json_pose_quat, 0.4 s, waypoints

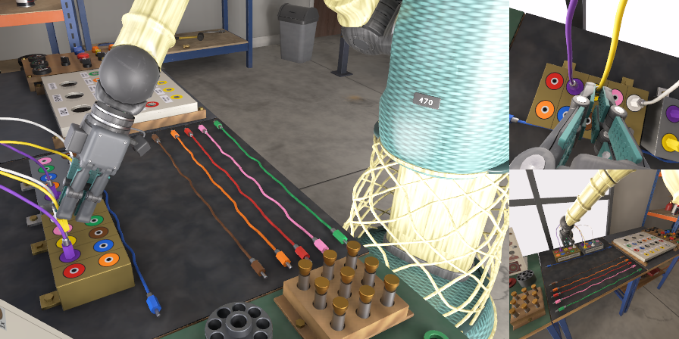R 922 -274 112, 49 -15 -86, -36 -93 -5, 8. Base. Camera 1183 324 531, -66 -56 -51, -65 76 0
{"arm": {"position": [0.922, -0.274, 0.112], "rotation": [0.027, 0.946, -0.185, 0.264], "gripper": 0.008}, "base": [0.000, 0.000, 0.000]}

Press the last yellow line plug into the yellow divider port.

{"arm": {"position": [0.926, -0.276, 0.105], "rotation": [0.029, 0.945, -0.184, 0.267], "gripper": 0.000}}
